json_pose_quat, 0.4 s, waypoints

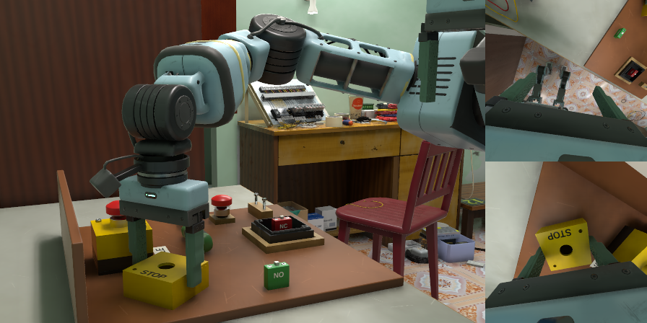R 625 -330 45, 0 0 -100, 38 -93 0, 79. L 359 -69 275, 0 0 -100, 0 -100 0, 110. Base. Camera 936 244 312, -60 -78 -19, -79 61 -1
{"right": {"position": [0.625, -0.330, 0.045], "rotation": [0.000, 0.981, 0.194, -0.001], "gripper": 0.079}, "left": {"position": [0.359, -0.069, 0.275], "rotation": [0.000, 1.000, 0.000, 0.000], "gripper": 0.110}, "base": [0.000, 0.000, 0.000]}

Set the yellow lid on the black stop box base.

{"right": {"position": [0.621, -0.331, 0.068], "rotation": [0.000, 0.976, 0.219, -0.001], "gripper": 0.070}}
